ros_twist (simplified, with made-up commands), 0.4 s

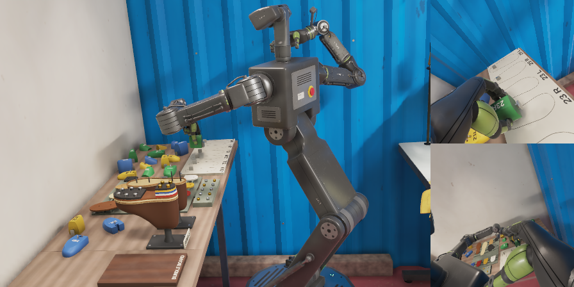R 130 -208 485, -11 91 -40, 98 16 8, 96, tips 15 -12 123, 21 106 124, 4 106 125, -13 107 122, -28 104 102. L 468 62 91, -11 -8 -99, -50 86 -1, 34, tips 15 -23 124, 24 -72 125, 6 -72 125, -10 -43 56, -22 -42 51. Base. Camera -924 1642 694, 60 -74 -29, -79 -61 -9

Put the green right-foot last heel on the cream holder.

right_twist: {linear: {x: 0.000, y: 0.000, z: 0.000}, angular: {x: 0.00, y: 0.00, z: 0.00}}
right_gripper: {position: 0.096}
right_thumb: {thumb_x: 0.000, thumb_y: 0.000, thumb_z: 0.000}
right_index: {index_x: 0.000, index_y: 0.000, index_z: 0.000}
right_middle: {middle_x: 0.000, middle_y: 0.000, middle_z: 0.000}
right_ring: {ring_x: 0.000, ring_y: 0.000, ring_z: 0.000}
right_little: {little_x: 0.000, little_y: 0.000, little_z: 0.000}
left_twist: {linear: {x: 0.000, y: 0.000, z: -0.025}, angular: {x: 0.00, y: 0.00, z: -0.02}}
left_gripper: {position: 0.019}
left_thumb: {thumb_x: 0.000, thumb_y: 0.000, thumb_z: 0.000}
left_index: {index_x: 0.000, index_y: 0.000, index_z: 0.000}
left_middle: {middle_x: 0.000, middle_y: 0.000, middle_z: 0.000}
left_ring: {ring_x: 0.000, ring_y: 0.000, ring_z: 0.000}
left_little: {little_x: 0.000, little_y: 0.000, little_z: 0.000}
cmd_vel: {linear: {x: 0.000, y: 0.000}, angular: {z: 0.000}}
